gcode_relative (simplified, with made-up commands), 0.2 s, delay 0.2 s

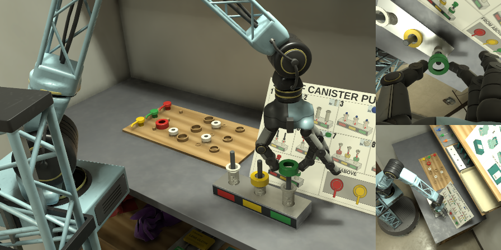R 315 -493 1013, -1 -1 -100, 24 -97 1, 42, tips 0 -34 176, 30 95 177, 0 32 178, -30 106 172. Camera -602 -660 1637, 80 37 -48, 37 -92 -10

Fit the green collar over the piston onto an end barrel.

G91 G1 X0.1 Y-0.4 Z-15.2 A0.0 B0.0 C0.0 S27.5
